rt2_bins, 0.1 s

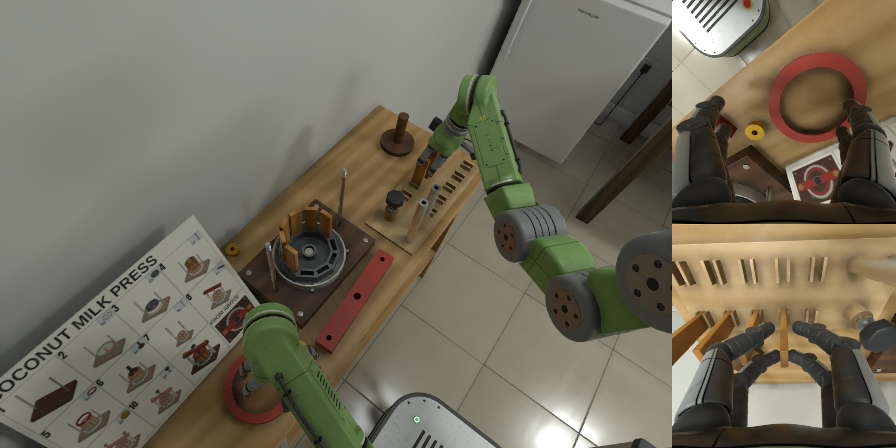R 507 -514 116, 17 0 -98, 0 100 0, 18, tips 18 -17 147, 18 17 147, -18 10 144, -18 -10 144. L 462 113 63, 0 0 -100, 58 81 0, 126, tips 18 74 147, 18 -74 146, -18 -74 147, -18 74 146. Base. Camera 293 222 928, 30 -45 -84, -78 -62 5

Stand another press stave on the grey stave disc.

0 129 133 135 128 128 124 218 128 128 128 128 128 128 128 128 128 128 128 128 128 128 128 128 128 128 0 128 128 128 128 128 128 128 128 128 128 128 128 128 128 128
